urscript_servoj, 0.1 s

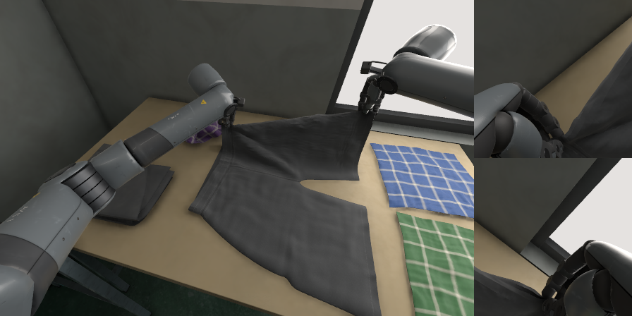R joints 82 75 -79 93 71 -60 54, 704 -320 944, -1 -1 -100, 98 -18 0, 0, tips 17 43 121, 25 58 125, 6 57 124, -13 52 121. L joints 57 33 -45 81 40 -72 38, 723 90 850, 0 0 -100, -98 18 0, 0, tips 17 -44 120, 25 -58 124, 6 -57 124, -13 -53 121. Torso joints 527. Base. Head 5 45. Camera 131 7 1284, 70 6 -71, 9 -100 0
servoj([1.4338, 1.3056, -1.3829, 1.6188, 1.2337, -1.0545, 0.9446]) # right
rq_move(255) # right
set_thumb([0.017, 0.043, 0.121]) # right
set_index([0.025, 0.058, 0.125]) # right
set_middle([0.006, 0.057, 0.124]) # right
set_ring([-0.013, 0.052, 0.121]) # right
servoj([1.0008, 0.5677, -0.7825, 1.4133, 0.6914, -1.2596, 0.6667]) # left
rq_move(255) # left
set_thumb([0.017, -0.044, 0.120]) # left
set_index([0.025, -0.058, 0.124]) # left
set_middle([0.006, -0.057, 0.124]) # left
set_ring([-0.013, -0.053, 0.121]) # left
set_torso([0.527])
set_base([0.000, 0.000, 0.0000])
set_head([0.0864, 0.7852])

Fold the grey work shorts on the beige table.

servoj([1.4464, 1.3633, -1.3624, 1.7088, 1.2457, -1.0957, 0.9683]) # right
set_thumb([0.020, 0.064, 0.111]) # right
set_index([0.024, 0.042, 0.118]) # right
set_middle([0.006, 0.050, 0.121]) # right
set_ring([-0.013, 0.053, 0.121]) # right
servoj([0.9937, 0.5830, -0.7725, 1.4464, 0.6957, -1.2794, 0.6702]) # left
set_thumb([0.020, -0.061, 0.112]) # left
set_index([0.024, -0.043, 0.118]) # left
set_middle([0.006, -0.052, 0.121]) # left
set_ring([-0.013, -0.054, 0.121]) # left
set_base([0.000, 0.000, -0.0002])
set_head([0.0881, 0.7853])
